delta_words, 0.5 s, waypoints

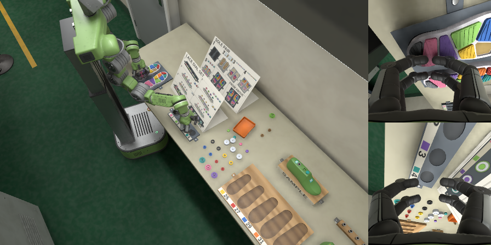R -81 1525 793, 18 98 -10, 47 0 88, 37, tips 18 -26 131, 18 26 131, -18 26 131, -18 -26 130. L -419 1560 1224, 7 98 -19, 95 0 32, 5, tips 18 11 130, 18 -10 130, -18 -10 131, -18 10 130. Base. Camera 1593, -7 88 48, 100 8 0

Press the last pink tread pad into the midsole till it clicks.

R left 1 open 1t500500500i500499500m500500500r500500500 L left 3 down 24 away 2 tipaway 0 close 3t500499499i500502499m500504498r500496498 B500500500
